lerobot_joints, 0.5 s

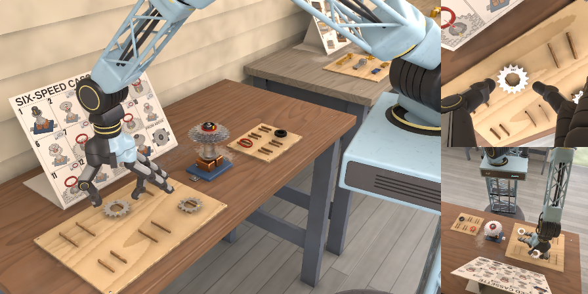R joints -53 52 -33 98 38 41 134, 675 337 47, 2 -2 -100, -68 -73 0, 69, tips 0 -48 176, 30 124 157, 0 44 178, -30 125 157. Torso joints 549. Camera 19 995 693, 42 -76 -50, -87 -49 0
{"j1.pos": -52.5, "j2.pos": 51.9, "j3.pos": -33.0, "j4.pos": 97.6, "j5.pos": 37.9, "j6.pos": 41.3, "j7.pos": 133.6, "grip.pos": 45, "thumb_x.pos": 0.0, "thumb_y.pos": -47.9, "thumb_z.pos": 175.8, "index_x.pos": 30.3, "index_y.pos": 124.5, "index_z.pos": 157.2, "middle_x.pos": 0.0, "middle_y.pos": 44.5, "middle_z.pos": 177.9, "ring_x.pos": -30.3, "ring_y.pos": 124.7, "ring_z.pos": 156.6, "t1.pos": 549.1}

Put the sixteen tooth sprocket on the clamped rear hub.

{"j1.pos": -51.3, "j2.pos": 52.1, "j3.pos": -32.3, "j4.pos": 96.6, "j5.pos": 38.4, "j6.pos": 42.7, "j7.pos": 133.2, "grip.pos": 45, "thumb_x.pos": 0.0, "thumb_y.pos": -47.4, "thumb_z.pos": 175.8, "index_x.pos": 30.3, "index_y.pos": 125.1, "index_z.pos": 157.1, "middle_x.pos": 0.0, "middle_y.pos": 44.9, "middle_z.pos": 178.0, "ring_x.pos": -30.3, "ring_y.pos": 124.4, "ring_z.pos": 156.1, "t1.pos": 549.1}
